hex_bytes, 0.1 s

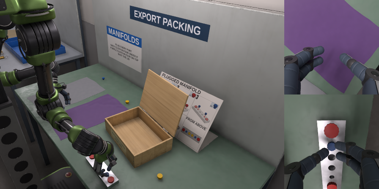R -154 818 649, 0 100 0, -72 0 -69, 11, tips 0 -14 143, 12 14 145, -12 15 145. L -456 766 1082, 36 93 -5, -31 7 -95, 30, tips 0 24 146, 12 -22 146, -12 -23 147. Base. Camera 871, 0 54 84, 100 -1 0

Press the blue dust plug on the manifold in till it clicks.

807843821800800800CBF800800800800800800800800800800800800800800800C30800800800800800800800800800800800800
